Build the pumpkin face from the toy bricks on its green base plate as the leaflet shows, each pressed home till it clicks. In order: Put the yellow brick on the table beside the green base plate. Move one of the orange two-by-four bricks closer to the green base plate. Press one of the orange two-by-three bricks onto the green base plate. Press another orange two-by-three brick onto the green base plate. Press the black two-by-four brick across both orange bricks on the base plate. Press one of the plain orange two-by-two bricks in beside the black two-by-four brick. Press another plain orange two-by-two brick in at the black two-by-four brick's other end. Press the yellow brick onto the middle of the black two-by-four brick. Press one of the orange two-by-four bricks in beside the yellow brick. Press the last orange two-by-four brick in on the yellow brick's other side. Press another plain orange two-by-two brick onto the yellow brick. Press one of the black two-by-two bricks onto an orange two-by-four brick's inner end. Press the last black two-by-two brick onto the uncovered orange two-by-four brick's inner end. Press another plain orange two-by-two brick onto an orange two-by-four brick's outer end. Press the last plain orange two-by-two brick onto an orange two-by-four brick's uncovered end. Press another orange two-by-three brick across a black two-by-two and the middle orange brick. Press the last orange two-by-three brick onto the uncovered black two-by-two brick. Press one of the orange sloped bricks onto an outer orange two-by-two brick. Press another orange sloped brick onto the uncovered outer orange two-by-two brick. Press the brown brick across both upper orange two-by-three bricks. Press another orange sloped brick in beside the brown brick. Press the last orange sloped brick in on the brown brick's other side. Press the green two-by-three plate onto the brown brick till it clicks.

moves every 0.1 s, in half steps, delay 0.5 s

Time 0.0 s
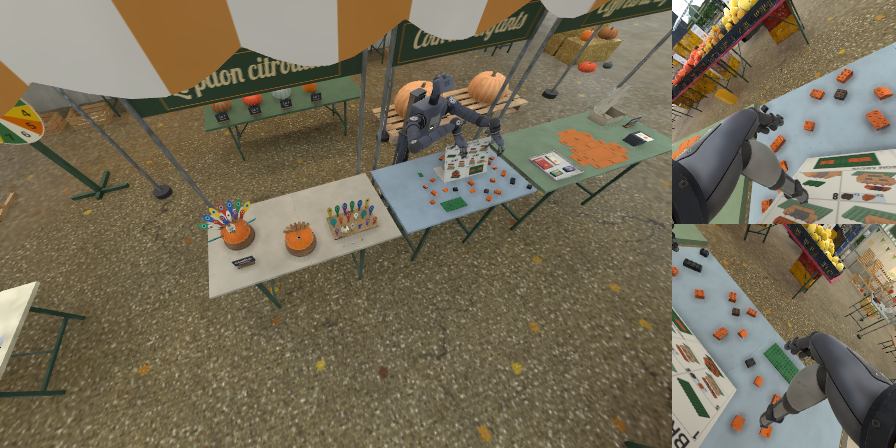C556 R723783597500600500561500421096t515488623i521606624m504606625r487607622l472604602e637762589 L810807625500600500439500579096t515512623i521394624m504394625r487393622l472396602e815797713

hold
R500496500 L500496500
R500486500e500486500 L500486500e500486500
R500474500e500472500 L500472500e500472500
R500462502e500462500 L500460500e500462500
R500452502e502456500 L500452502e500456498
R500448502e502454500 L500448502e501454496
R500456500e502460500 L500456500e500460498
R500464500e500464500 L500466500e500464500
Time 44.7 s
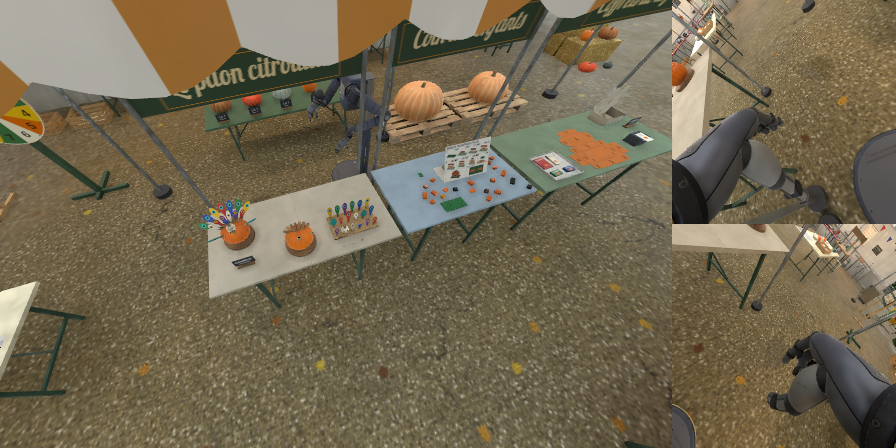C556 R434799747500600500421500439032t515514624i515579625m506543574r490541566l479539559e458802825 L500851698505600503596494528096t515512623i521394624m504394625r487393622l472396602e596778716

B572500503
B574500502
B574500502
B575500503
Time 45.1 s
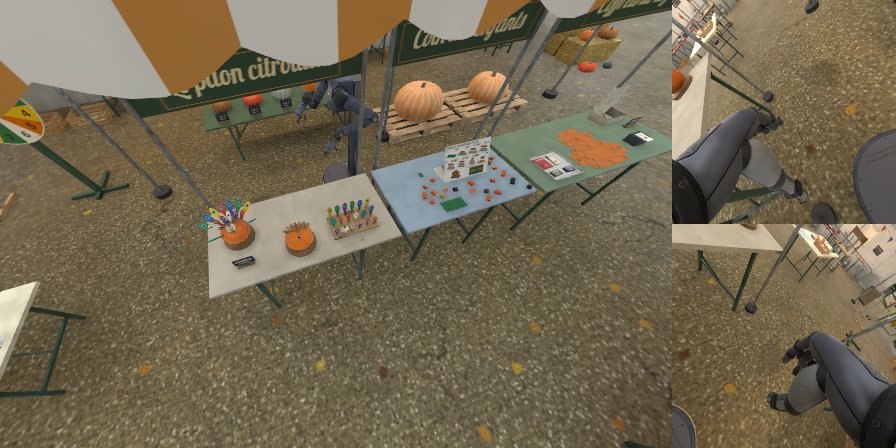C556 R407799741500600500421500439032t515514624i515579625m506543574r490541566l479539559e430802818 L473851692506600503596494528096t515512623i521394624m504394625r487393622l472396602e569778710

B577500503
B578500503
B578500503
B578500503
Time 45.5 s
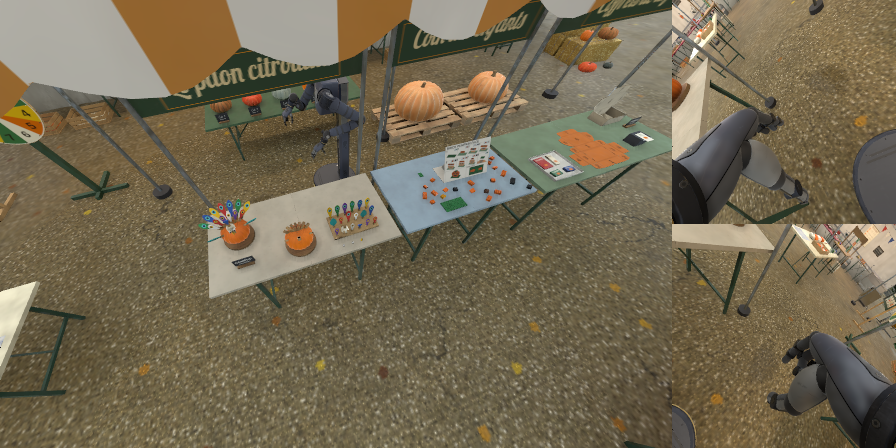C556 R376800733500600500421500438032t515514624i515579625m506543574r490541566l479539559e400802811 L443851684506600503596494529096t515512623i521394624m504394625r487393622l472396602e539778704

B578500503
B578500503
B578500503
B578500502
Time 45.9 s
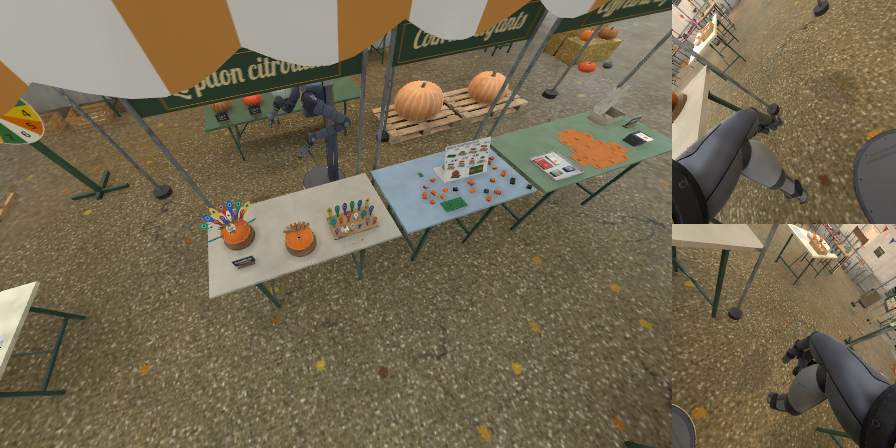C556 R345799725500600500422500438032t515514624i515579625m506543574r490541566l479539559e367802802 L411851677506600503595494530096t515512623i521394624m504394625r487393622l472396602e507778697

B577500502
B576500503
B576500503
B575500503
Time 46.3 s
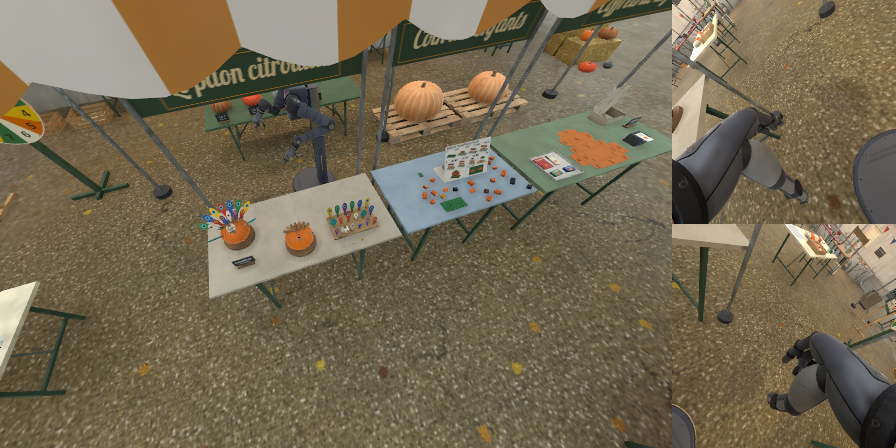C556 R317799717500600500422500437032t515514624i515579625m506543574r490541566l479539559e343802796 L384851670505600503595494530096t515512623i521394624m504394625r487393622l472396602e483778691

B573500502
B572500503
B570500503
B569500503
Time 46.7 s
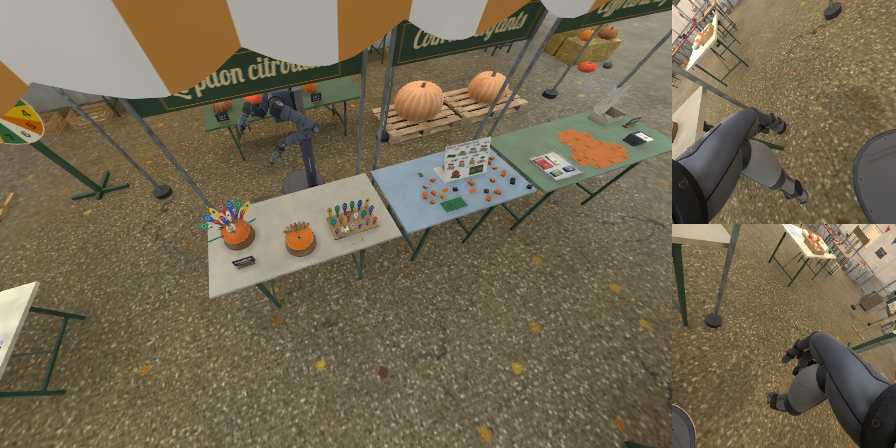C556 R285800709501600500423500437032t515514624i515579625m506543574r490541566l479539559e310802788 L352851662506600503595494531096t515512623i521394624m504394625r487393622l472396602e451778684

B567500502
B565500502
B562500502
B560500502
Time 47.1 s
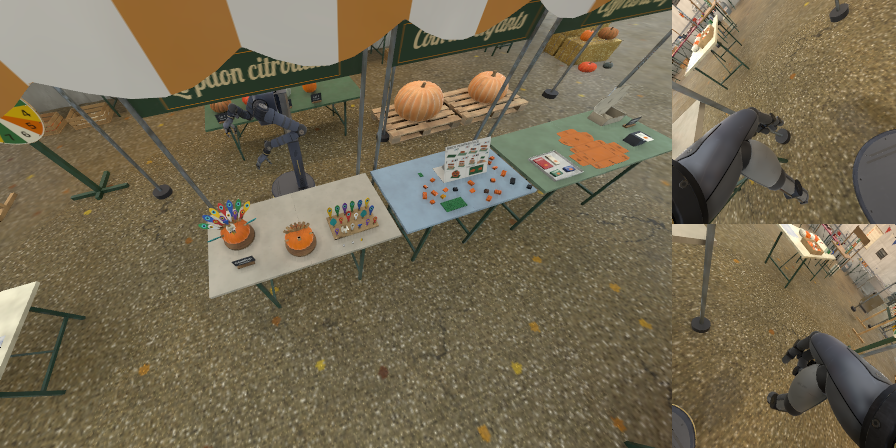C556 R255800700501600500423500436032t515514624i515579625m506543574r490541566l479539559e279802779 L322851654505600504595494532096t515512623i521394624m504394625r487393622l472396602e421778676

B558500502
B555500502
B552500502
B550500502
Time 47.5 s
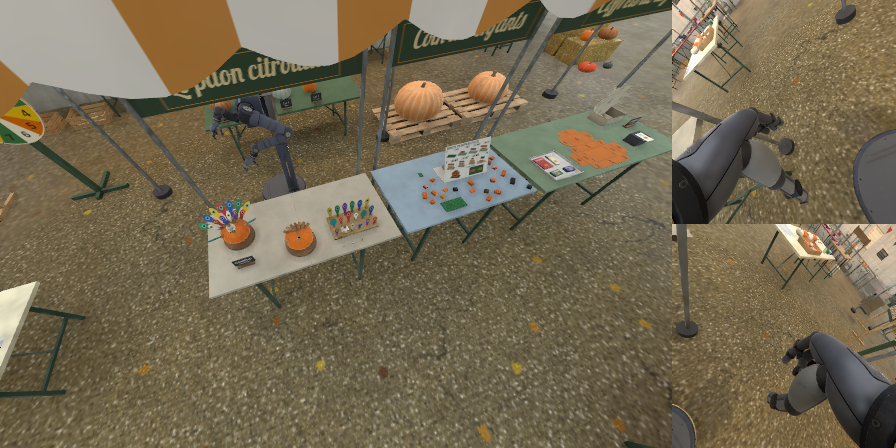C556 R227800693501600500424500436032t515514624i515579625m506543574r490541566l479539559e251802772 L295851646506600504594494532096t515512623i521394624m504394625r487393622l472396602e394778669

B547500502
B544500501
B540500501
B537500501
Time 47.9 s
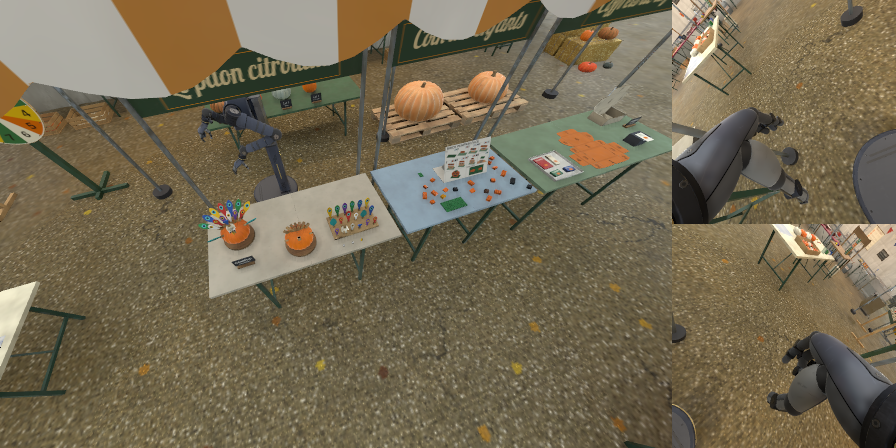C556 R204800686501600500424500435032t515514624i515579625m506543574r490541566l479539559e227802765 L272851640506600504594494533096t515512623i521394624m504394625r487393622l472396602e370778663

B534500501
B530500501
B527500501
B523500501
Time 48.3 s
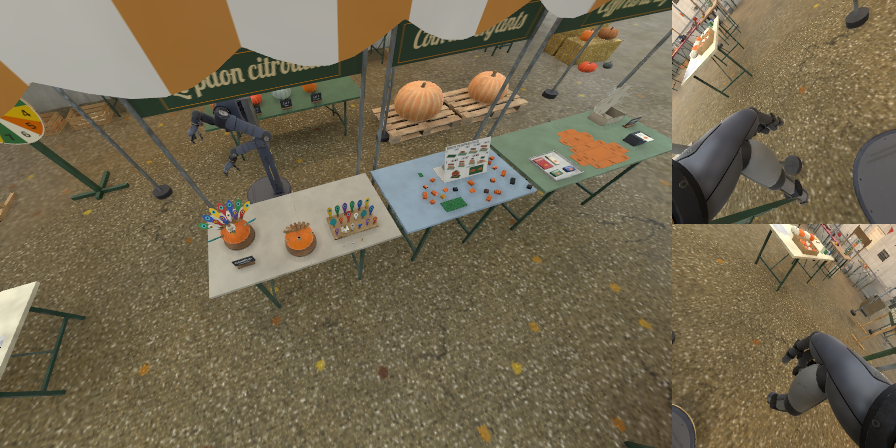C556 R183800679501600500424500435032t515514624i515579625m506543574r490541566l479539559e203802758 L252851634506600504594494533096t515512623i521394624m504394625r487393622l472396602e347778657

B520500501
B516500500
B513500500
B509500500
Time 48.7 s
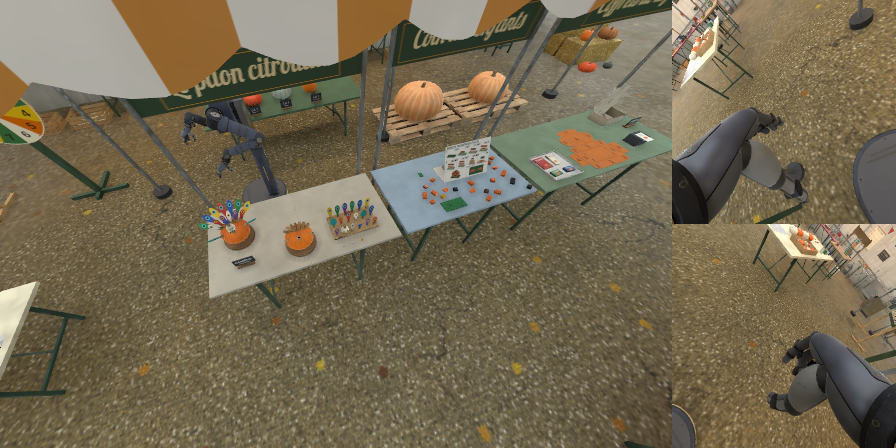C556 R171800676501600500424500435032t515514624i515579625m506543574r490541566l479539559e190802754 L239851630506600504594494533096t515512623i521394624m504394625r487393622l472396602e334778654

hold
B502500500
B503500501
B506500502
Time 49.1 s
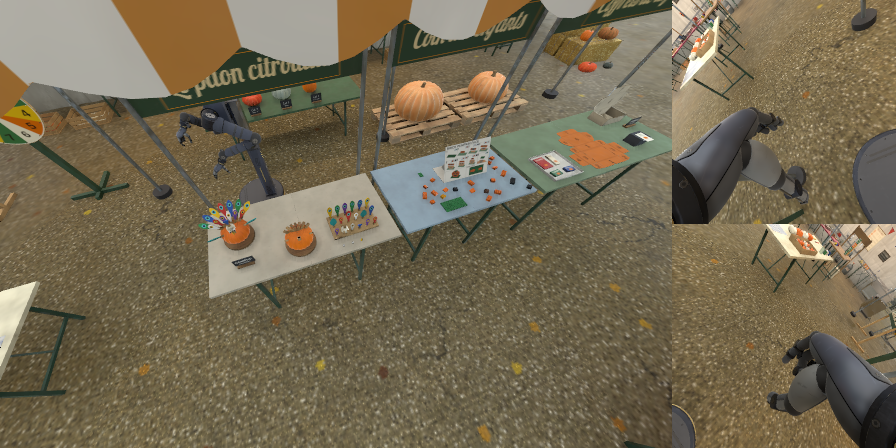C556 R164800673501600500425500434032t515514624i515579625m506543574r490541566l479539559e183802752 L233851628505600504594494534096t515512623i521394624m504394625r487393622l472396602e327778652

B509500505
B513500508
B516500510
B520500512
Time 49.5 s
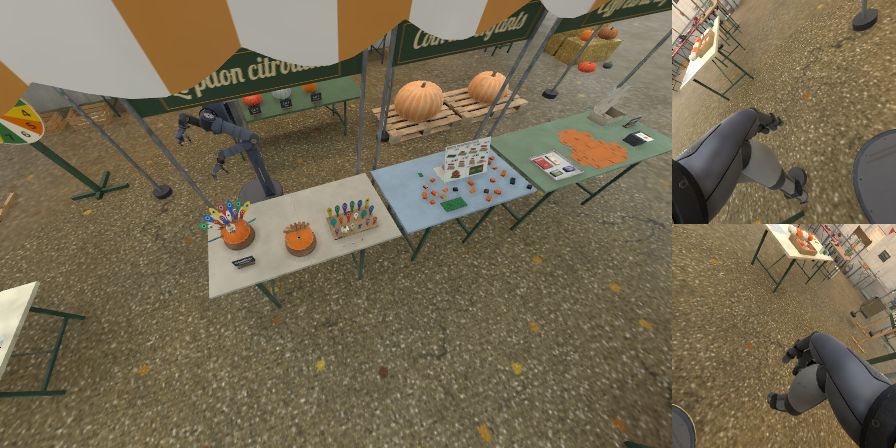C556 R163799673500600500425500434032t515514624i515579625m506543574r490541566l479539559e182802751 L232851628505600504594494534096t515512623i521394624m504394625r487393622l472396602e326778652

B523501514
B526501516
B530501517
B533501518
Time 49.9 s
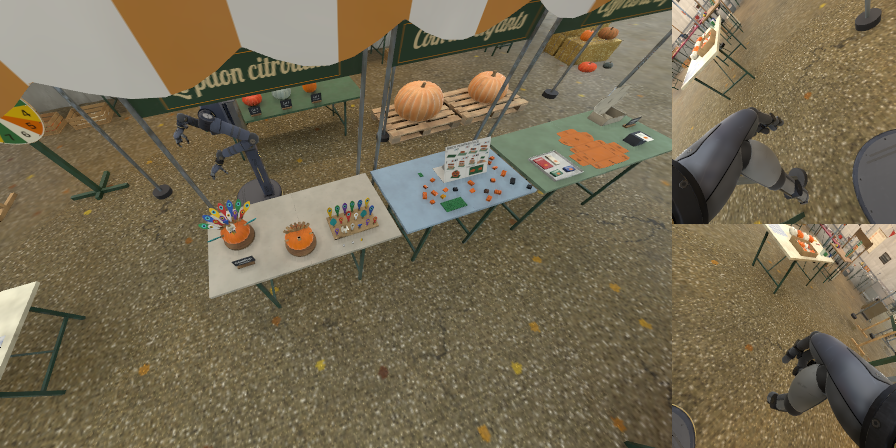C556 R159799670500600500426500433032t515514624i515579625m506543574r490541566l479539559e178802750 L228851626505600504593494535096t515512623i521394624m504394625r487393622l472396602e323778652

B536501520
L500500498 B539501522
B543501524
B545501526
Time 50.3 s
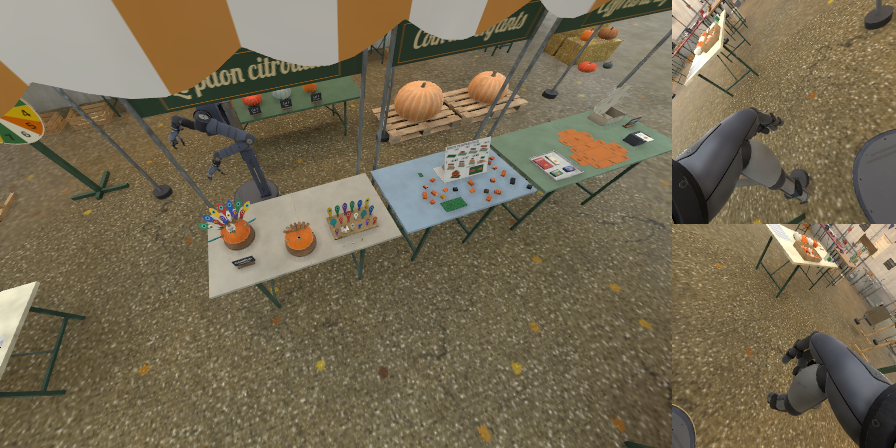C556 R149799662500600500429500429032t515514624i515579625m506543574r490541566l479539559e163802741 L221851621505600504592494540096t515512623i521394624m504394625r487393622l472396602e314778651

R499500498 B548501527
B551502529
B553502531
B555502532
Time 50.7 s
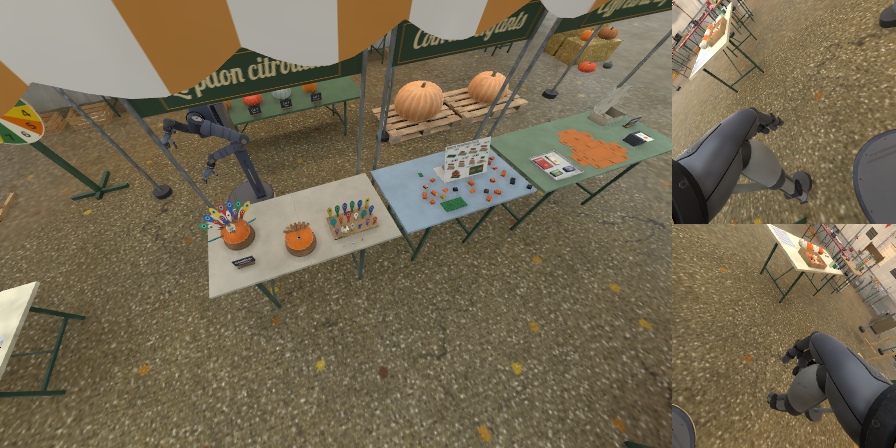C556 R137799650500600500434500425032t515514624i515579625m506543574r490541566l479539559e145802730 L211851614505600504589494546096t515512623i521394624m504394625r487393622l472396602e301778650

B558502532
B561502534
B563502535
B565502537
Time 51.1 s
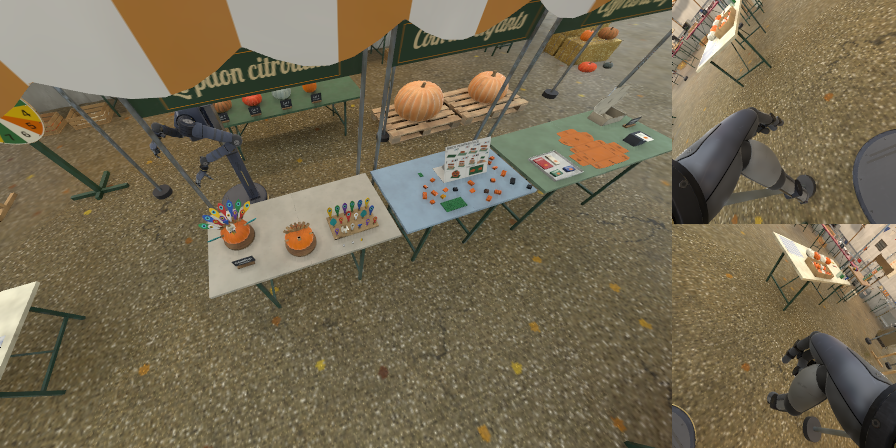C556 R121799632500600500441500419032t515514624i515579625m506543574r490541566l479539559e123802713 L198851603504600505584494554096t515512623i521394624m504394625r487393622l472396602e285778647

B567503539
B568503540
B570503539
B572503539
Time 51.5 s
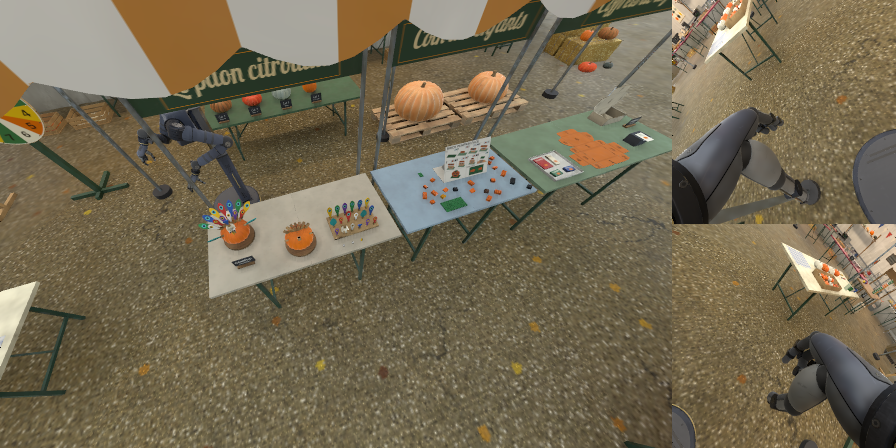C556 R105799610500600500449500414032t515514624i515579625m506543574r490541566l479539559e098802691 L184851589504600505578494562096t515512623i521394624m504394625r487393622l472396602e266778642

B573503542
B574503542
B575503543
B576503544
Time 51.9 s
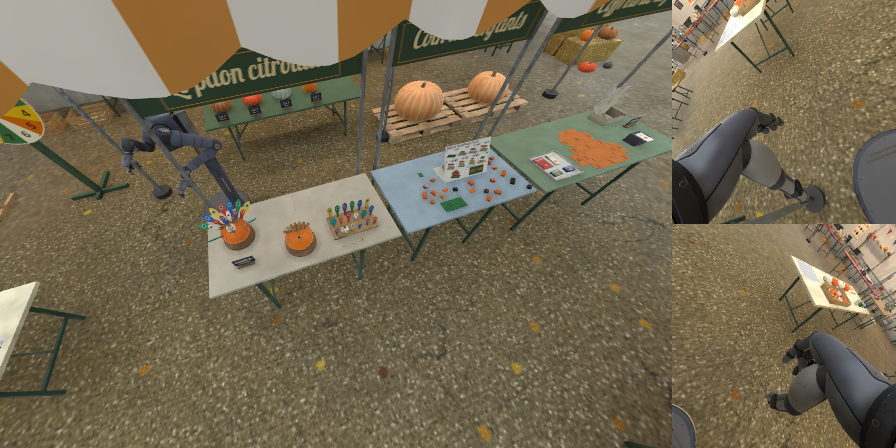C556 R091799587500600500459500409032t515514624i515579625m506543574r490541566l479539559e079802669 L172851574503600505572494570096t515512623i521394624m504394625r487393622l472396602e251778636

B577504544
B578504544
B578504543
B578503543
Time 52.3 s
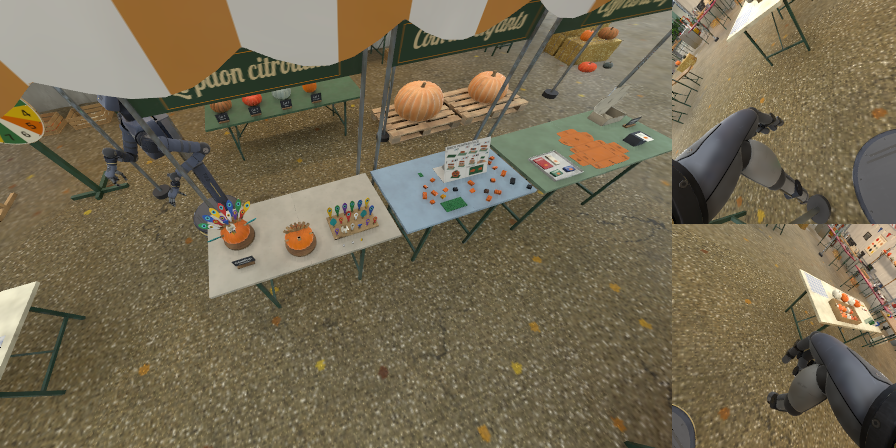C556 R077799556500600500470500405032t515514624i515579625m506543574r490541566l479539559e055802637 L159851553503600506562494578096t515512623i521394624m504394625r487393622l472396602e230778625

B578504544
R502500500 B578504545
B578504544
B578503542
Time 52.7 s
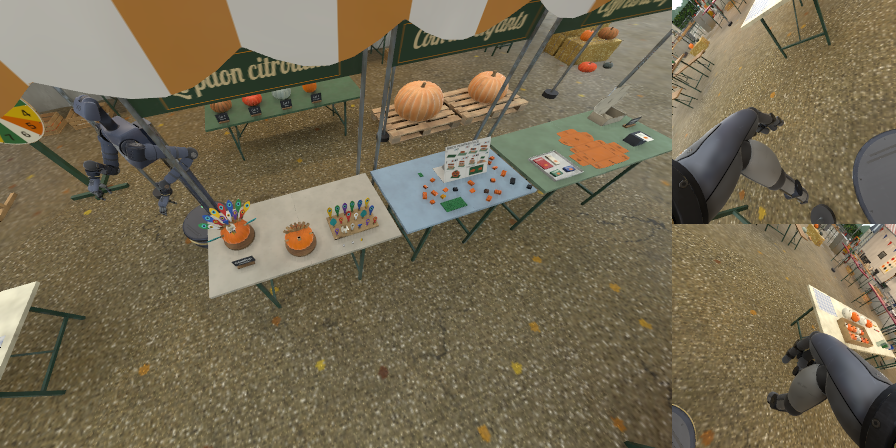C556 R067799522500600500484500401032t515514624i515579625m506543574r490541566l479539559e034802599 L149851530502600506551494586096t515512623i521394624m504394625r487393622l472396602e209778611

B577503543
B577503543
B576503543
B575503542
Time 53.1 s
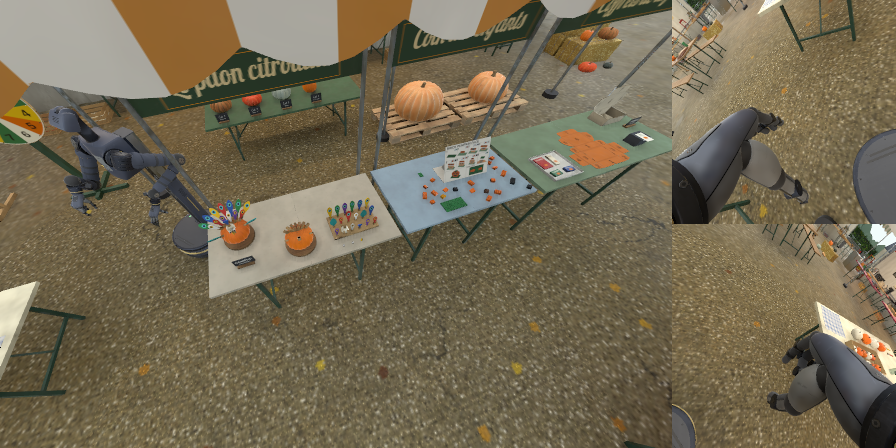C556 R061799482500600500499500400032t515514624i515579625m506543574r490541566l479539559e015802548 L141851503501600506538494592096t515512623i521394624m504394625r487393622l472396602e186778589

B573503541
B572503541
B571503540
B570503539
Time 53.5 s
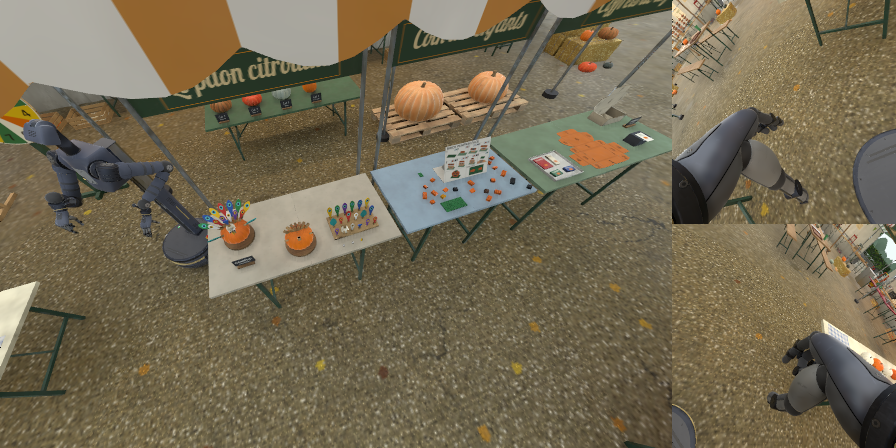C556 R060799451500600500510500401032t515514624i515579625m506543574r490541566l479539559e008802517 L137851481500600506527494596096t515512623i521394624m504394625r487393622l472396602e174778574

B568503537
B566502536
B564502534
B562502534
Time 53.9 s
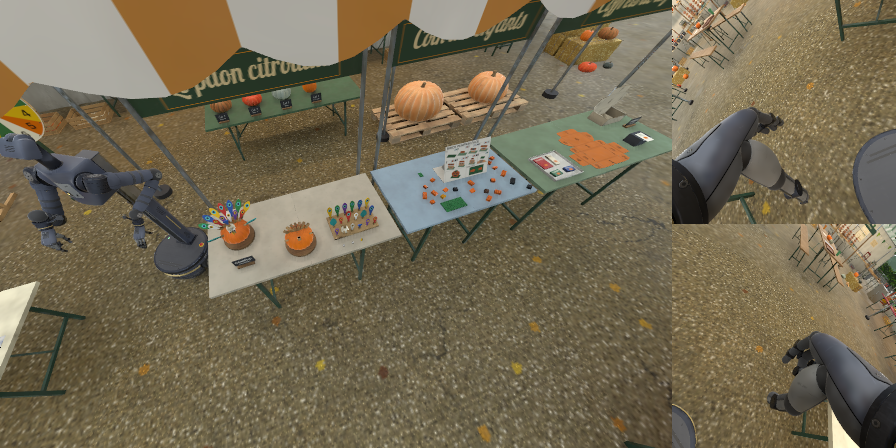C556 R065799413500600500525500403032t515514624i515579625m506543574r490541566l479539559e004802465 L137851454499600506512494599096t515512623i521394624m504394625r487393622l472396602e158778549

B560502534
B558502531
B556502530
B553501528
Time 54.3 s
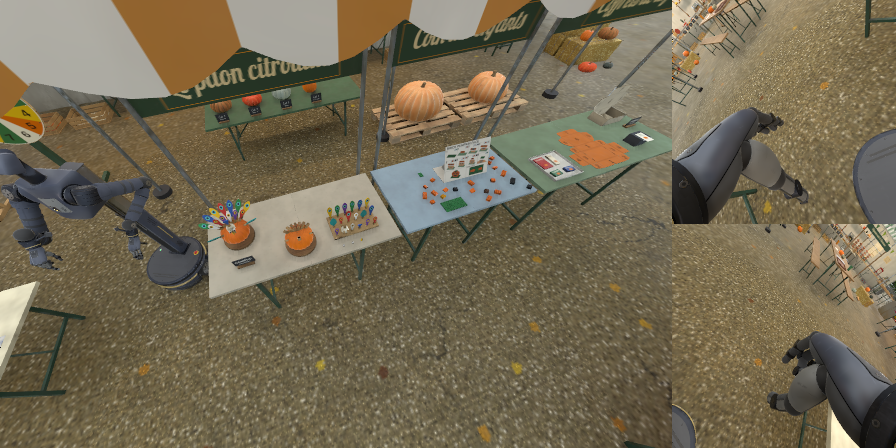C556 R072800386500600501534500406032t515514624i515579625m506543574r490541566l479539559e005802437 L139851434499600506503494600096t515512623i521394624m504394625r487393622l472396602e152778534

B550501527
L500500502 B547501526
B544501526
B541501523
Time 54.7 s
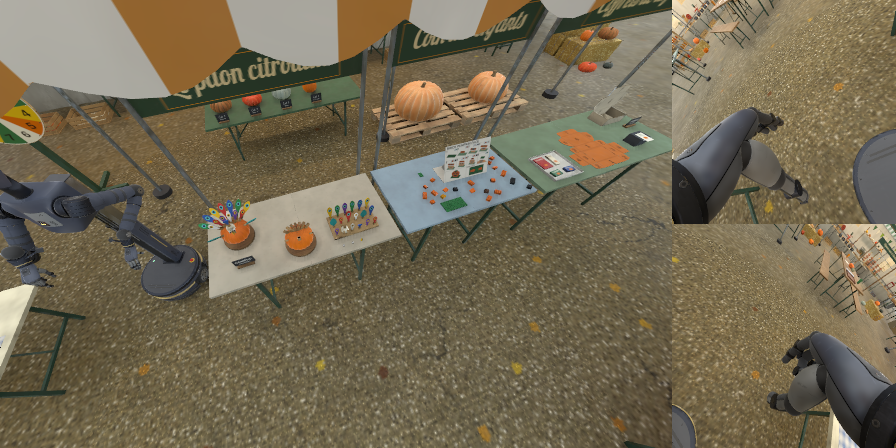C556 R081799361500600501544500410032t515514624i515579625m506543574r490541566l479539559e010802404 L143851415498600506492494599096t515512623i521394624m504394625r487393622l472396602e145778515

B539501521
B536501519
B532500517
B529500515
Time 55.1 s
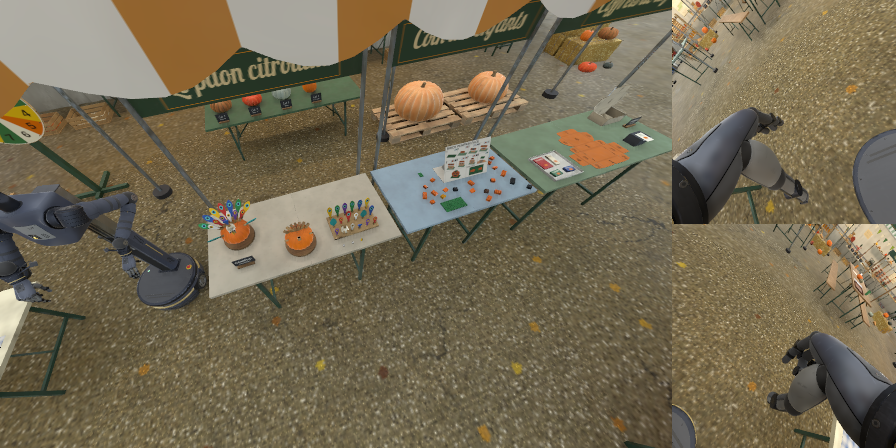C556 R090800340500600501551500414032t515514624i515579625m506543574r490541566l479539559e016802376 L147851400497600506484494598096t515512623i521394624m504394625r487393622l472396602e141778499

B526500514
B523500514
L500500500 B519500511
B516500510
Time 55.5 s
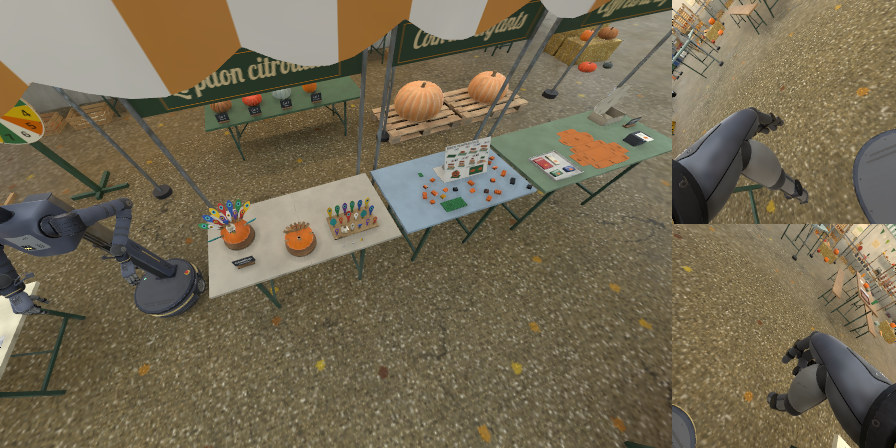C556 R099800325500600501557500418032t515514624i515579625m506543574r490541566l479539559e023802355 L152851388497600506477494597096t515512623i521394624m504394625r487393622l472396602e139778486

B512500508
B509500507
B505500505
hold
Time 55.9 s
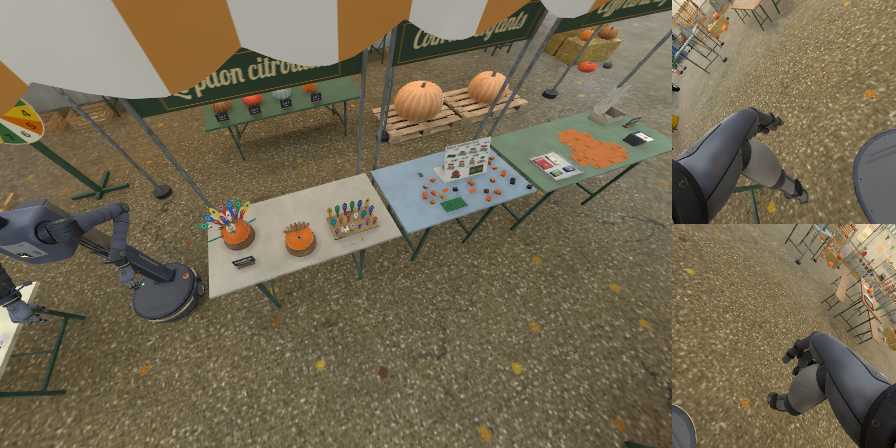C556 R105800314500600501560500420032t515514624i515579625m506543574r490541566l479539559e029802339 L156851380497600506473494596096t515512623i521394624m504394625r487393622l472396602e139778476

B502500502
B505500504
B509500506
B512500508
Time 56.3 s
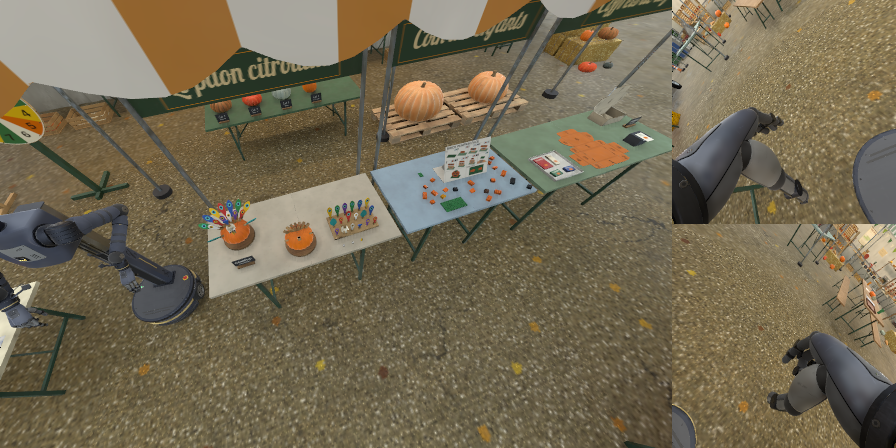C556 R108800311500600501561500421032t515514624i515579625m506543574r490541566l479539559e030802335 L157851377497600506472494596096t515512623i521394624m504394625r487393622l472396602e139778473

B516500509
B519500510
R498500500 B522500512
B526500514
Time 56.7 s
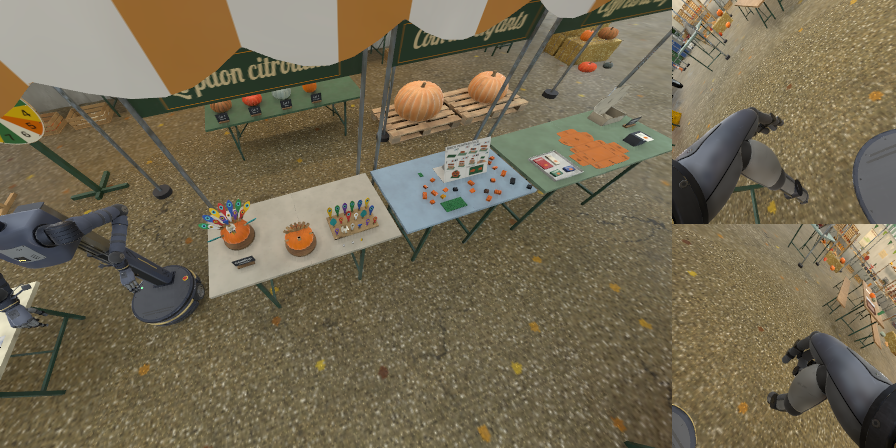C556 R109799310500600500562500421032t515514624i515579625m506543574r490541566l479539559e031802333 L157851376497600505471494596096t515512623i521394624m504394625r487393622l472396602e138778472

B529501517
B532501519
B535501519
B539501520
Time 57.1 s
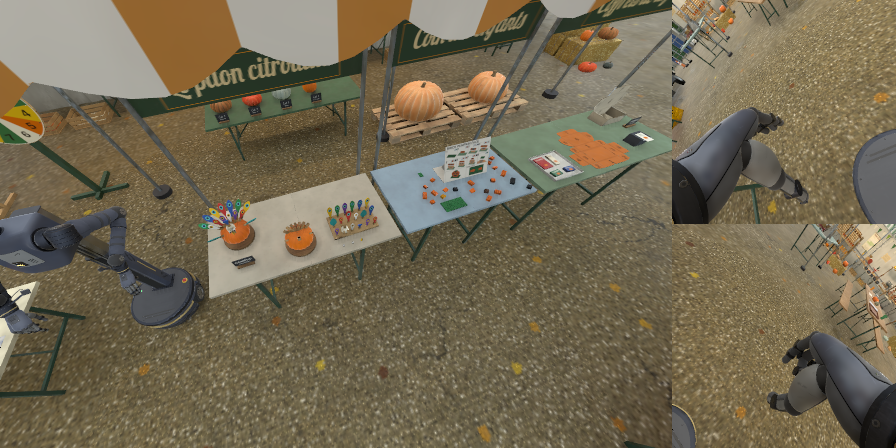C556 R113799304500600500564500423032t515514624i515579625m506543574r490541566l479539559e035802325 L160851371497600505468494595096t515512623i521394624m504394625r487393622l472396602e138778467

R502500499 B542501523
B545501525
B548501527
B550501530
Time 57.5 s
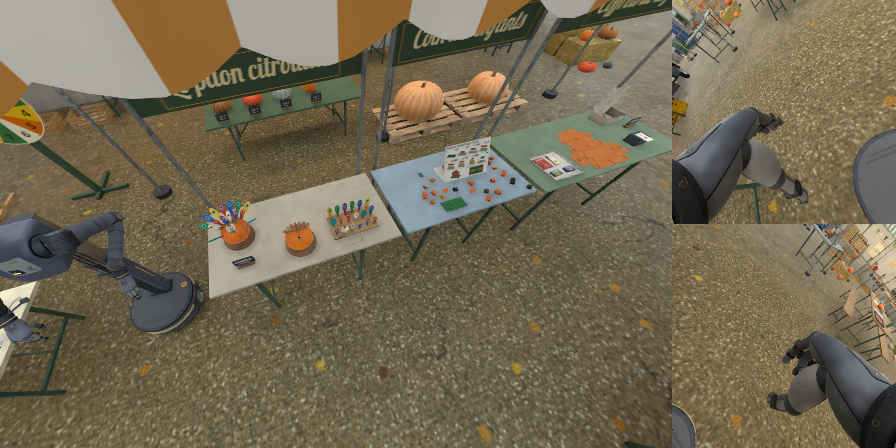C556 R122799293500600500568500427032t515514624i515579625m506543574r490541566l479539559e042802311 L165851363496600505463494593096t515512623i521394624m504394625r487393622l472396602e138778458

B552502532
B555502533
B558502533
B560502533
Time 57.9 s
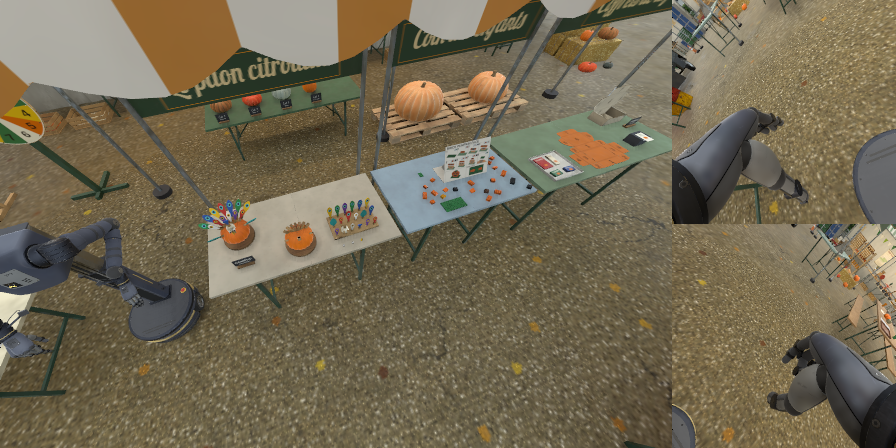C556 R137799276500600500574500433032t515514624i515579625m506543574r490541566l479539559e057802286 L174851350496600505456494589096t515512623i521394624m504394625r487393622l472396602e139778441

B562502536
B565502537
B567502539
B568503540
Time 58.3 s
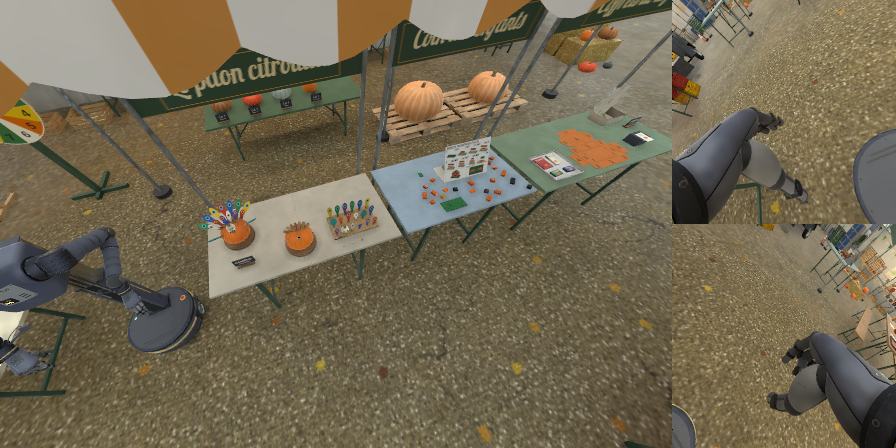C556 R153799261500600500579500439032t515514624i515579625m506543574r490541566l479539559e070802267 L184851338495600504448494585096t515512623i521394624m504394625r487393622l472396602e141778428

B569503541
B571503541
B573503541
B574503543
